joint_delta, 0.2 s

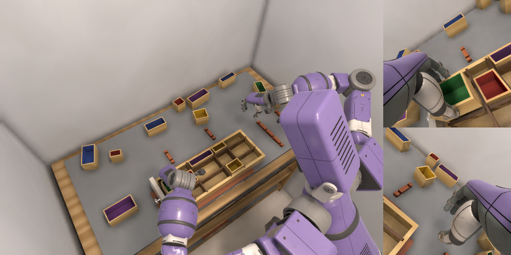R joints 148 64 -113 126 68 -68 67, 495 -217 184, 0 0 -100, 100 0 0, 42, tips 12 23 124, 21 79 125, 4 80 125, -10 40 66. L joints 125 71 -96 121 67 -64 50, 502 250 134, -6 -2 -100, -99 10 6, 55, tips 14 -14 126, 26 -83 126, 2 -85 126, -10 -40 66. Torso joints 389. Base. Camera 147 492 1104, 42 -40 -81, -69 -72 0

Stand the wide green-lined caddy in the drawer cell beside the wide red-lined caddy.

R500500500500500500500501t500500500i501500500m500500500r500500501 L493494499485515506490485t500484499i500507500m500508499r500501500 B500500500
